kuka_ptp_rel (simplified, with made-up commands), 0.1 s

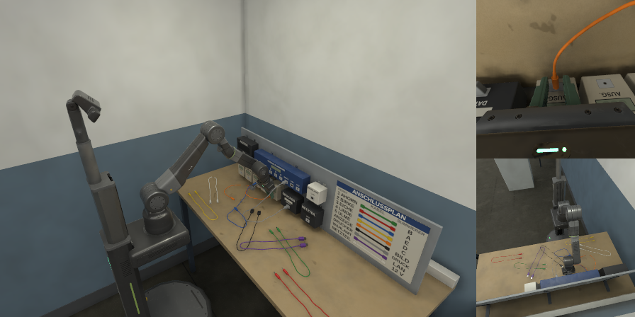R joints 5 58 70 3 30 -6, 727 -114 62, 37 0 -93, 2 100 0, 24. Torso joints 545. Base. Camera -244 -1195 1053, 50 74 -45, 82 -57 -3

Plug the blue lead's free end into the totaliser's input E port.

PTP_REL {A1 0.00, A2 -0.90, A3 0.68, A4 -0.01, A5 0.21, A6 0.02}
